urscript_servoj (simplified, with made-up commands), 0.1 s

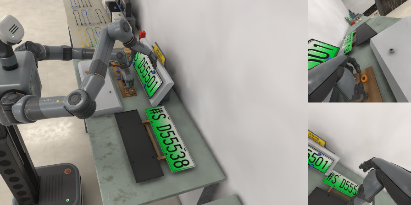R joints 99 49 -57 91 74 -95 61, 630 -53 488, 0 0 -100, 100 0 0, 96, tips 17 -13 122, 29 106 123, 6 107 125, -18 107 121. L joints 35 50 -27 74 92 -71 -60, 622 295 41, 0 -4 -100, -35 94 -4, 15, tips 17 -25 108, 26 -68 109, 6 -44 75, -13 -41 66. Torso joints 721. Base. Camera 388 -1045 1209, 23 69 -69, 97 -23 9
right: servoj([1.7276, 0.8549, -0.9981, 1.5965, 1.2894, -1.6606, 1.0655])
right: rq_move(0)
right: set_thumb([0.017, -0.013, 0.122])
right: set_index([0.029, 0.106, 0.123])
right: set_middle([0.006, 0.107, 0.125])
right: set_ring([-0.018, 0.107, 0.121])
left: servoj([0.6182, 0.8646, -0.4753, 1.2836, 1.5978, -1.2451, -1.0547])
left: rq_move(215)
left: set_thumb([0.017, -0.025, 0.108])
left: set_index([0.026, -0.068, 0.109])
left: set_middle([0.006, -0.044, 0.075])
left: set_ring([-0.013, -0.041, 0.066])
set_torso([0.721])
set_base([0.000, 0.000, 0.0000])

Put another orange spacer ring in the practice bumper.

right: servoj([1.7274, 0.8545, -0.9981, 1.5952, 1.2897, -1.6603, 1.0648])
right: set_index([0.029, 0.106, 0.124])
left: servoj([0.6174, 0.8599, -0.4776, 1.2770, 1.5934, -1.2386, -1.0608])
left: rq_move(216)
left: set_thumb([0.017, -0.024, 0.108])
left: set_middle([0.006, -0.044, 0.074])
left: set_ring([-0.013, -0.040, 0.066])
set_base([0.000, 0.000, -0.0002])
